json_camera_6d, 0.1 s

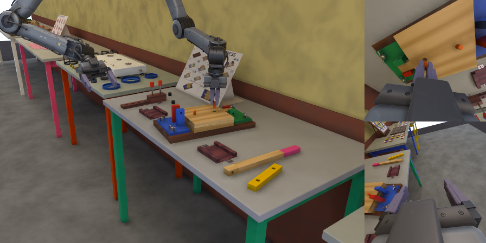R -312 -142 1283, 49 70 -51, -83 22 -51, 94. L 144 -87 1466, 0 92 39, -98 -8 19, 10. Base. Camera 1407, 0 -92 -38
{"right": {"position": [-0.312, -0.142, 1.283], "rotation": [0.246, -0.676, -0.694, -0.835, 0.216, -0.506], "gripper": 0.094}, "left": {"position": [0.144, -0.087, 1.466], "rotation": [-0.204, 0.381, -0.902, -0.979, -0.084, 0.186], "gripper": 0.010}, "base": [0.000, 0.000, 0.000]}

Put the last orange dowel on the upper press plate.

{"right": {"position": [-0.312, -0.142, 1.283], "rotation": [0.246, -0.676, -0.695, -0.835, 0.216, -0.506], "gripper": 0.094}, "left": {"position": [0.145, -0.081, 1.469], "rotation": [-0.204, 0.382, -0.901, -0.979, -0.084, 0.186], "gripper": 0.000}, "base": [0.000, 0.000, 0.000]}
